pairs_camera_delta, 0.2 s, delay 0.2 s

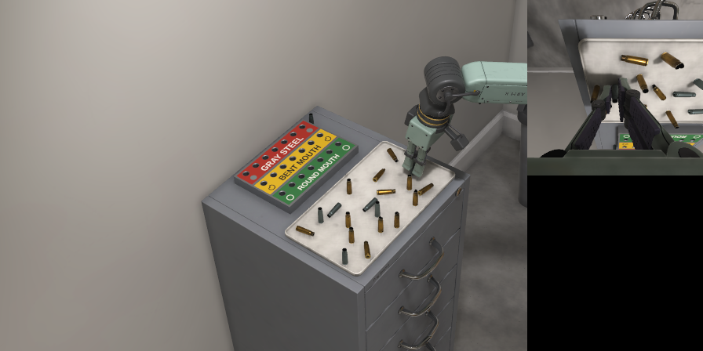R 322 -26 1709, -6 62 78, -66 56 -50, 10. Base. Camera 1998, -10 -73 -68

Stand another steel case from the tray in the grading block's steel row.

position x=-5 y=-8 z=-5 rotation rx=+0.1 ry=-0.1 rz=+0.0 grip=-3 | base forward=+0 left=+0 turn_left=+0.0
